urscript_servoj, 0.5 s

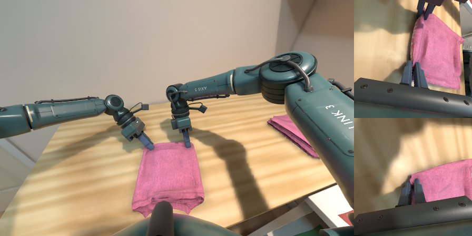R joints 103 8 -124 71 -53 89 -41, 448 -83 798, -40 -18 -90, -91 1 41, 8. L joints 90 35 -106 84 137 -66 -50, 450 65 799, -34 -58 -74, -91 1 42, 7. Torso joints 264. Base. Camera 114 -8 1204, 78 -7 -63, -9 -100 0
servoj([1.8022, 0.1454, -2.1559, 1.2423, -0.9210, 1.5553, -0.7095]) # right
rq_move(237) # right
servoj([1.5741, 0.6073, -1.8548, 1.4630, 2.3834, -1.1495, -0.8670]) # left
rq_move(239) # left
set_torso([0.264])
set_base([0.000, 0.000, 0.0000])

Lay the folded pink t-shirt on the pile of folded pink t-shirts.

servoj([1.8616, 0.1815, -2.1425, 1.3414, -0.9330, 1.5259, -0.6582]) # right
rq_move(244) # right
servoj([1.6205, 0.6465, -1.8505, 1.5582, 2.3458, -1.1160, -0.8114]) # left
rq_move(245) # left
